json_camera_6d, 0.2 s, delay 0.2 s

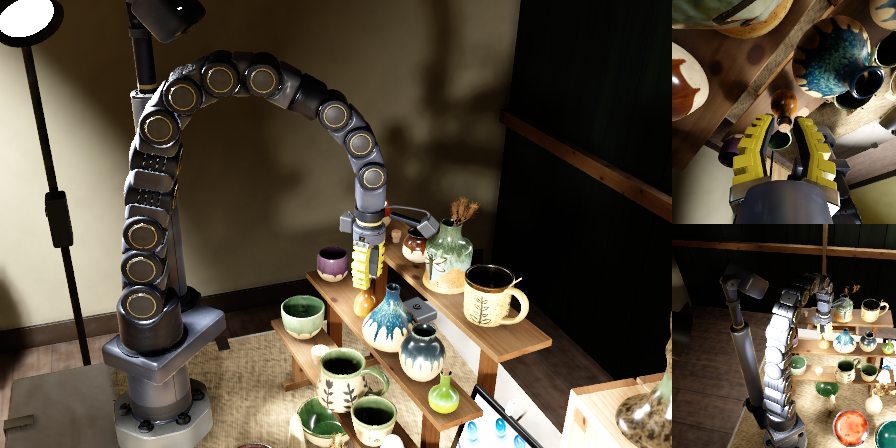R 51 78 1126, -1 90 44, -46 39 -80, 23. Camera 864, 0 -89 -45
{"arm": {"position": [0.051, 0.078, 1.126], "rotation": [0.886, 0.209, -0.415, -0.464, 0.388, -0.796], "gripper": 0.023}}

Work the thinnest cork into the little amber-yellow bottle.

{"arm": {"position": [0.050, 0.069, 1.121], "rotation": [0.886, 0.209, -0.415, -0.464, 0.389, -0.796], "gripper": 0.020}}
